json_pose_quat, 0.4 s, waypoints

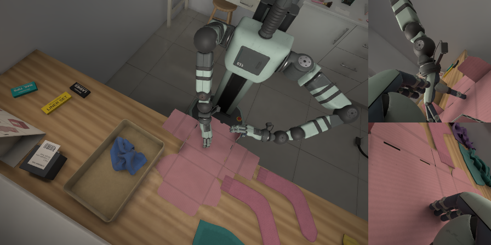R 482 -24 754, -1 0 -100, 76 65 0, 81, tips 12 -10 103, 18 89 104, 4 89 105, -11 90 102. L 405 106 827, 16 -62 -76, -19 74 -64, 81, tips 12 9 104, 18 -88 105, 3 -89 105, -11 -90 103. Base. Camera 915 -47 1664, -44 -11 -89, -45 88 11
{"right": {"position": [0.482, -0.024, 0.754], "rotation": [0.003, -0.417, -0.909, 0.000], "gripper": 0.081, "thumb": [0.012, -0.010, 0.103], "index": [0.018, 0.089, 0.104], "middle": [0.004, 0.089, 0.105], "ring": [-0.011, 0.090, 0.102]}, "left": {"position": [0.405, 0.106, 0.827], "rotation": [0.046, -0.116, 0.932, -0.340], "gripper": 0.081, "thumb": [0.012, 0.009, 0.104], "index": [0.018, -0.088, 0.105], "middle": [0.003, -0.089, 0.105], "ring": [-0.011, -0.090, 0.103]}, "base": [0.000, 0.000, 0.000]}

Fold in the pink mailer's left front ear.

{"right": {"position": [0.480, -0.025, 0.748], "rotation": [0.013, -0.415, -0.910, 0.013], "thumb": [0.013, -0.010, 0.104], "index": [0.018, 0.090, 0.104], "middle": [0.004, 0.090, 0.106]}, "left": {"position": [0.404, 0.059, 0.804], "rotation": [0.036, -0.119, 0.948, -0.293], "thumb": [0.014, 0.008, 0.104], "index": [0.018, -0.089, 0.105], "middle": [0.004, -0.089, 0.106]}}
